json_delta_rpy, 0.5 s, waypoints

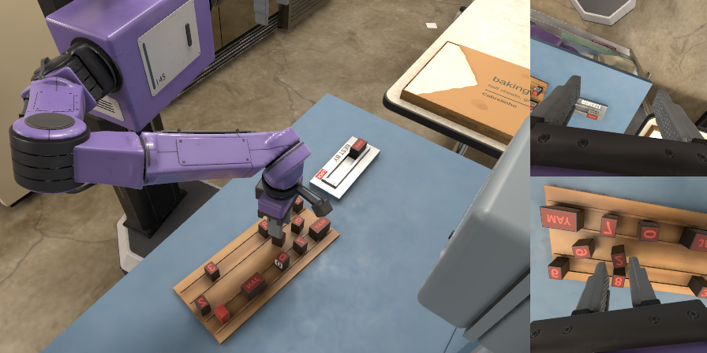R 511 -209 77, 0 0 -100, 1 -100 0, 28. L 298 169 310, 0 0 -100, 0 100 0, 94. Camera 698 -629 773, -30 57 -76, 88 47 0

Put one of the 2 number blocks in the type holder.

{"right": {"position": {"x": 0.4, "y": -2.3, "z": -37.5}}, "left": {"position": {"x": 0.1, "y": 0.3, "z": -0.1}}}
